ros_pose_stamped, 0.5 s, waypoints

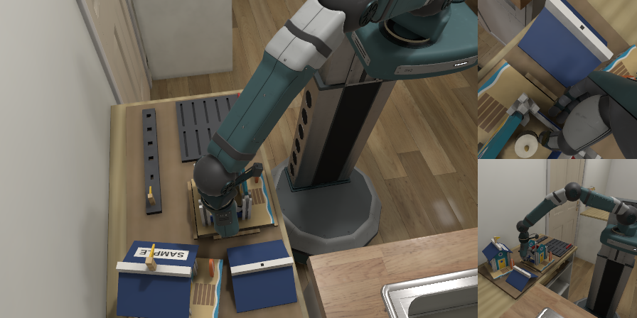R 336 -494 947, -61 5 -79, 79 -2 -62, 24, tips 16 27 124, 21 66 126, 4 66 126. Base. Camera 716 -543 1741, -54 11 -83, 19 98 1
pose: {position: {x: 0.3363, y: -0.4939, z: 0.9470}, orientation: {x: -0.681, y: -0.656, z: 0.216, w: 0.244}}
gripper: {position: 0.0244}
thumb: {thumb_x: 0.0156, thumb_y: 0.0267, thumb_z: 0.1243}
index: {index_x: 0.0207, index_y: 0.0661, index_z: 0.1256}
middle: {middle_x: 0.0037, middle_y: 0.0661, middle_z: 0.1256}
base: {forward: 0.0000, left: 0.0000, turn_left: 0.000}

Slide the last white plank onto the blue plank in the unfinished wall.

pose: {position: {x: 0.3350, y: -0.4917, z: 0.9692}, orientation: {x: -0.712, y: -0.647, z: 0.270, w: 0.034}}
gripper: {position: 0.0237}
thumb: {thumb_x: 0.0155, thumb_y: 0.0275, thumb_z: 0.1242}
index: {index_x: 0.0207, index_y: 0.0668, index_z: 0.1257}
middle: {middle_x: 0.0038, middle_y: 0.0662, middle_z: 0.1255}
base: {forward: -0.0001, left: 0.0000, turn_left: 0.000}
